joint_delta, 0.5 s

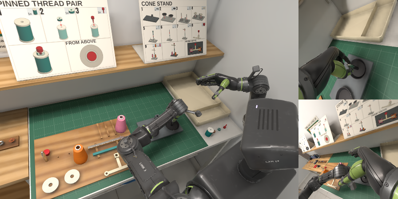R joints 33 52 22 138 90 -85 87, 357 -202 1183, 16 90 -42, 99 -17 0, 96, tips 15 -12 123, 21 106 124, 4 106 125, -13 107 122, -28 104 102. L joints 68 -1 -75 90 44 -75 37, 442 -175 894, 1 1 -100, -68 74 0, 8, tips 15 -30 124, 16 -61 125, 7 -45 69, -10 -42 61, -22 -41 56. Torso joints 380. Base. Camera 43 415 1681, 53 -48 -70, -56 -81 14

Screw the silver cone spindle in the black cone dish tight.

R500500499500500500500500t500500500i500500500m500500500r500500500l500500500 L500500500500500500500492t499485497i502516496m500500499l500500499 B500500500
